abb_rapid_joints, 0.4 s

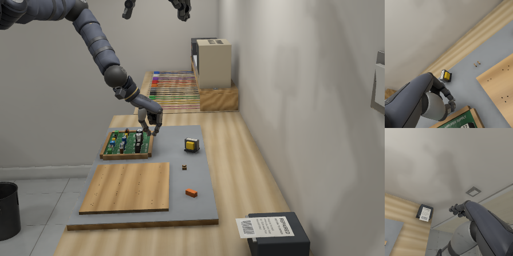R joints 104 12 -74 82 -114 96 -115, 592 12 528, 0 0 -100, 100 0 0, 96, tips 15 -12 123, 21 106 124, 4 106 125, -13 107 122, -28 104 102. L joints 35 87 -81 115 12 -44 93, 390 463 105, -2 6 -100, -93 -36 -1, 0, tips 15 -38 123, 17 -55 125, 7 -44 68, -10 -42 60, -21 -40 54. Torso joints 832. Camera 878 -752 585, -26 91 -34, 96 27 -2
T_ROB_R: MoveAbsJ [103.6,12.2,-74.4,82.0,-114.2,96.4,-114.7], vmax, fine, tool0;
T_ROB_R: g_MoveTo 96.0;
T_ROB_R: Set_thumb [15.0,-12.0,123.1];
T_ROB_R: Set_index [21.1,105.6,124.2];
T_ROB_R: Set_middle [4.0,106.3,125.3];
T_ROB_R: Set_ring [-12.5,106.7,121.6];
T_ROB_R: Set_little [-28.1,104.4,102.2];
T_ROB_L: MoveAbsJ [35.0,87.2,-81.3,114.8,12.4,-43.6,93.2], vmax, fine, tool0;
T_ROB_L: g_MoveTo 0.0;
T_ROB_L: Set_thumb [15.1,-38.0,123.4];
T_ROB_L: Set_index [16.7,-54.9,124.8];
T_ROB_L: Set_middle [6.6,-43.7,67.7];
T_ROB_L: Set_ring [-9.8,-41.5,60.0];
T_ROB_L: Set_little [-21.1,-40.2,54.5];
Set_torso [832.4];

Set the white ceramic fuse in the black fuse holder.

T_ROB_R: MoveAbsJ [103.6,12.2,-74.4,81.9,-114.2,96.4,-114.8], vmax, fine, tool0;
T_ROB_L: MoveAbsJ [30.1,99.1,-90.7,118.3,-8.0,-36.3,111.7], vmax, fine, tool0;
T_ROB_L: Set_thumb [15.0,-41.1,123.4];
T_ROB_L: Set_index [17.1,-51.2,124.3];
T_ROB_L: Set_middle [6.6,-43.6,67.4];
T_ROB_L: Set_ring [-9.9,-42.1,59.6];
T_ROB_L: Set_little [-20.6,-40.1,54.3];
